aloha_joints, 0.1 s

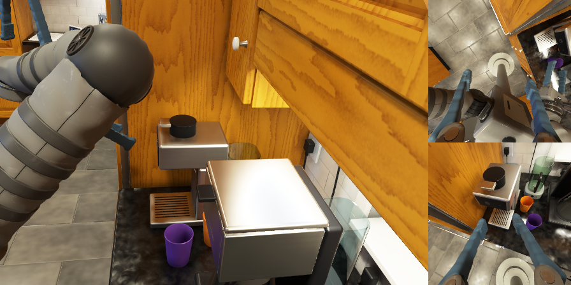R joints 136 11 -96 128 -128 104 -96, 418 27 308, 74 0 -67, 0 -100 0, 60. L joints 163 49 -109 104 -98 153 -158, 288 256 487, 0 0 -100, 45 -89 0, 124. Camera 157 -681 723, 53 69 -50, 82 -57 8
[2.848, 0.858, -1.905, 1.817, -1.719, 2.671, -2.754, 1.00, 2.367, 0.199, -1.678, 2.238, -2.241, 1.813, -1.667, 0.48]

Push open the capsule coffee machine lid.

[2.848, 0.858, -1.905, 1.817, -1.719, 2.671, -2.754, 1.00, 2.366, 0.195, -1.681, 2.232, -2.243, 1.814, -1.666, 0.48]
